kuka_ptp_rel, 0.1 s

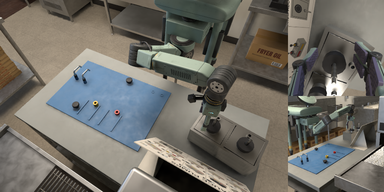R joints 20 120 -72 95 -57 103 157, 595 264 1077, 0 -1 -100, -96 -27 0, 72. Torso joints 615. Base. Camera 1031 275 1774, -49 -33 -81, -50 86 -5

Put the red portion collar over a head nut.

PTP_REL {A1 3.79, A2 -0.84, A3 0.95, A4 2.06, A5 -0.23, A6 -0.03, A7 -1.37}
GRIP(42.0)
